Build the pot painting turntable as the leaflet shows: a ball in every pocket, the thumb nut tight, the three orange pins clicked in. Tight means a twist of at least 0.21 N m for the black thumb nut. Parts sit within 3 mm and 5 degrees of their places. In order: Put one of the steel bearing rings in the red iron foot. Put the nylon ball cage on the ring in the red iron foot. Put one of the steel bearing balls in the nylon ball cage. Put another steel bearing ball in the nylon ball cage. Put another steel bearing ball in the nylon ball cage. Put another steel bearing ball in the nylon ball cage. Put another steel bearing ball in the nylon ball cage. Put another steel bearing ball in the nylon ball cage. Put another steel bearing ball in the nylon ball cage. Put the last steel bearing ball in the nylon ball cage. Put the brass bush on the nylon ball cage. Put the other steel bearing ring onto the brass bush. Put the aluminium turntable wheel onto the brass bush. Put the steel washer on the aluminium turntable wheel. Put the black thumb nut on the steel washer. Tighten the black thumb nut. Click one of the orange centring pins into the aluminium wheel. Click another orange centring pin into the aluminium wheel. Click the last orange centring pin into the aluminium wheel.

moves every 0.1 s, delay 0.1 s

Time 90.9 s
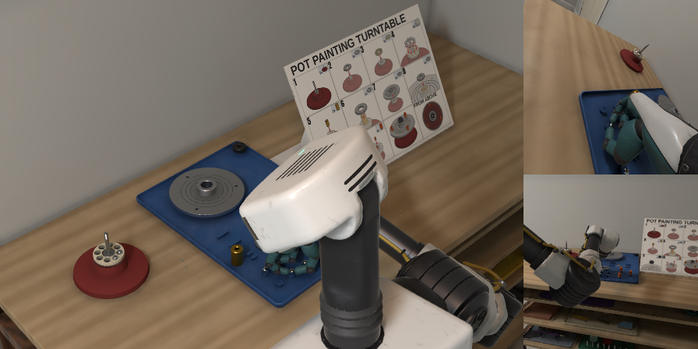C538 R515793552500600500400500502002t517534606i519558608m507543567r490540559l479540554e589755494

R500473499
R497458499500501500500t500503499i500496499m500500499r499501499l500501499
R493450499500502500500t500502499i500498499m499500500r499501500l500501500
R481449500500503500500m500500501l500500501
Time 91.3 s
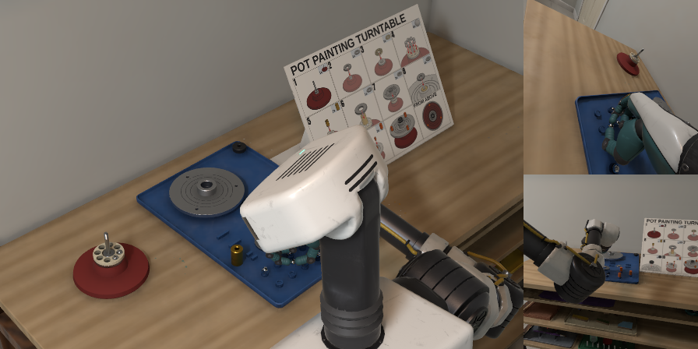C538 R514779552500600500400500503001t517534606i519556608m507544565r490542558l479541553e592749498

R467456502500504500500i500498499m500500502r500500501
R453471504500504500500r500500501
R444484504500504500500
R440494504500503500500
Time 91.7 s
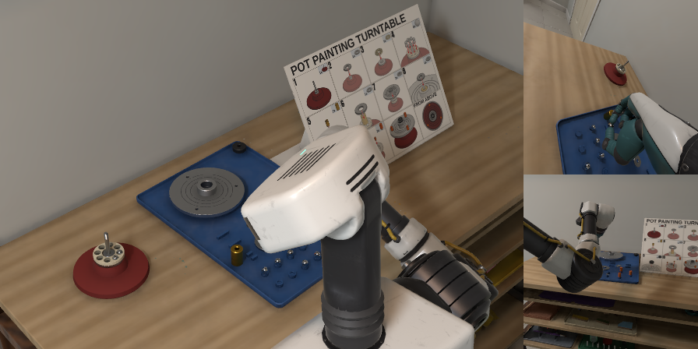C538 R498767554500600500400500508001t517534606i518557608m507544567r490542560l478540554e567756501

R439497504500503500500
R439498504501503500500t501502499
R439499503501504500500t501503499i501496499
R440499504501504500500m500500499
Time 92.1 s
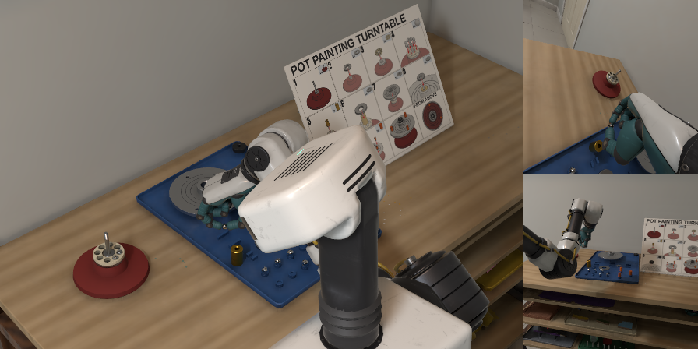C538 R477767556500600499401500512001t518534606i518557608m507544567r490542560l478540554e535756497

R440499504501504500500r500500499l500500499
R440499505501503499500t500504498
R440500504501503500500i500496498m500500499
R441499505502503500500
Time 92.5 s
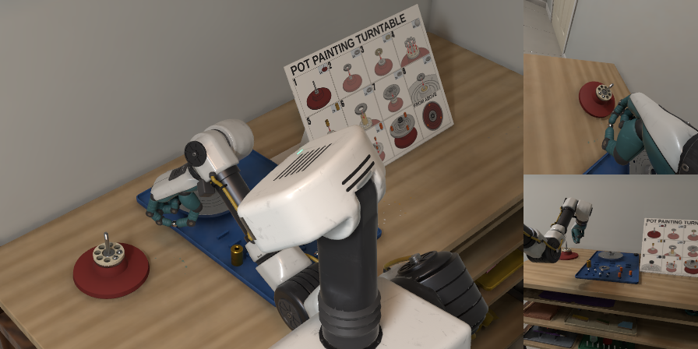C538 R454767558500600499401501516001t518534606i519556608m507544566r490542559l478540553e514746495

R444500504502504500500
R454499503
R467500502501502501500
R483499502
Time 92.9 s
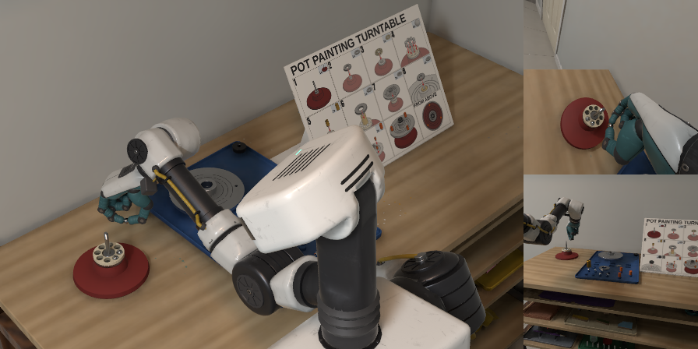C538 R432766560500600499402501520001t518534606i518556608m507544566r490542559l478540553e502733495

R494500501
Rt501503499i501497498
Rt501502499m500500501
Rr500500501l501500501
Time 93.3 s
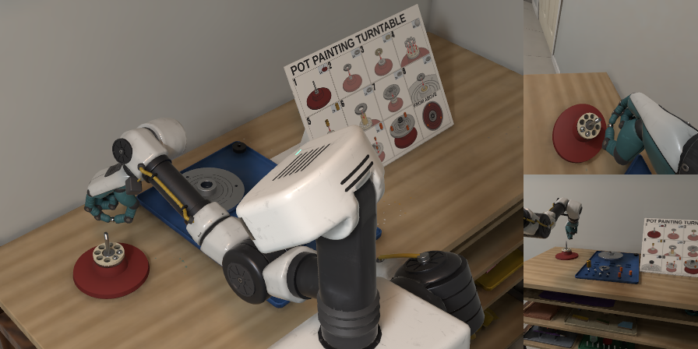C538 R430767560500600500402500521001t518534606i519556608m507544566r490542559l478540553e501731495

Ri500497499m500500502
hold
hold
hold
